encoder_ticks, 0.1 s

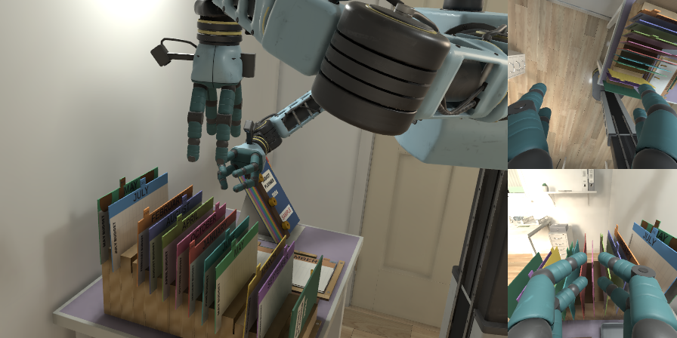R joints 36 66 -73 98 -10 41 148, 439 -137 268, 25 95 -20, 97 -26 0, 13, tips 19 -14 131, 19 15 132, -19 15 131, -19 -15 131. L joints 98 58 -80 115 -79 103 -31, 416 218 461, 0 0 -100, 0 -100 0, 112, tips 19 66 131, 19 -66 131, -19 -66 131, -19 66 131. Torso joints 870. Base. Camera 301 895 663, 8 -94 -33, -99 -11 6
2456,2800,1215,3160,1940,2512,3732,13,19,-14,131,19,15,132,-19,15,131,-19,-15,131,3165,2711,1138,3360,1152,3225,1691,112,19,66,131,19,-66,131,-19,-66,131,-19,66,131,870,0,0,2048

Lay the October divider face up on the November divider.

2457,2744,1179,3088,1957,2521,3679,13,19,-14,131,19,15,131,-19,14,131,-19,-14,131,3164,2712,1138,3360,1152,3224,1691,112,19,66,131,19,-66,131,-19,-66,131,-19,66,131,870,0,0,2048
